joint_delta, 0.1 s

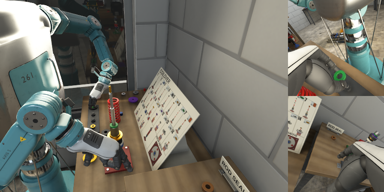R joints 17 17 -5 134 17 -102 23, 439 -220 920, 0 14 -99, 100 -4 0, 72, tips 15 -12 123, 16 105 124, 6 44 74. L joints 55 74 -96 118 105 -46 -63, 200 252 776, -34 2 -94, 4 100 1, 13, tips 16 -26 124, 15 -65 125, 7 -44 63. Torso joints 303. Base. Camera 573 -535 1329, -10 85 -51, 99 12 0

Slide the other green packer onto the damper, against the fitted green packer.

R500500500499500500500499t500500500i500500500m500500500 L538457519536475448576487t501488497i502514496m500500500 B500500500
